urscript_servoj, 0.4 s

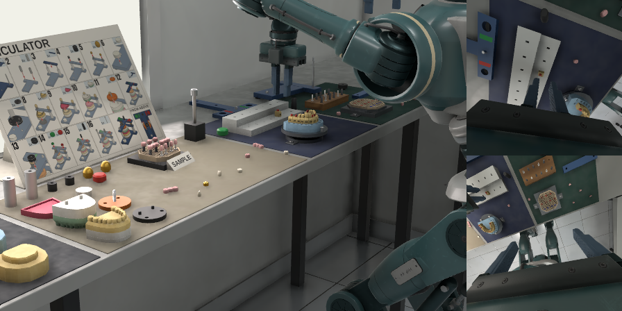R joints 143 39 -103 109 -45 97 -111, 325 -135 291, 0 0 -100, 0 -100 0, 110. L joints 115 24 -115 95 -68 76 -15, 465 86 85, 0 1 -100, -98 -20 -1, 21. Torso joints 273. Base. Camera -822 1534 553, 67 -67 -31, -70 -71 0
servoj([2.4958, 0.6726, -1.7908, 1.9085, -0.7778, 1.6980, -1.9334]) # right
rq_move(0) # right
servoj([2.0091, 0.4123, -2.0001, 1.6569, -1.1883, 1.3222, -0.2564]) # left
rq_move(206) # left
set_torso([0.273])
set_base([0.000, 0.000, 0.0000])

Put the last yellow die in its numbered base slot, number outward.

servoj([1.9170, 0.3880, -2.0277, 1.6226, -1.2603, 1.2580, -0.3233]) # left
